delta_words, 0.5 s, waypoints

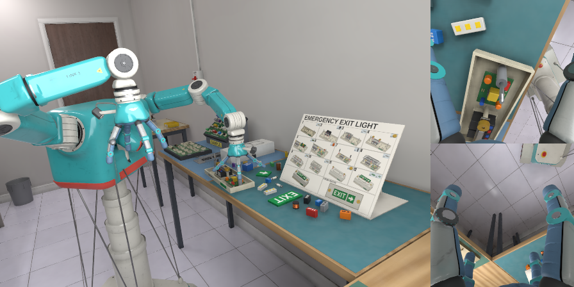R -215 175 694, 1 100 1, 80 -1 60, 126, tips 0 -73 123, 72 0 123, 0 72 123, -72 0 123. L 53 411 1108, 0 100 1, -6 1 -100, 126, tips 0 99 106, 101 0 103, 0 -103 102, -102 0 102. Base. Camera 486, -3 25 97, 99 11 0

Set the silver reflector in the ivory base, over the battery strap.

R right 0 L left 7 up 14 away 40 cw 1t500489507i491500507m500510508r510500508 B500500500
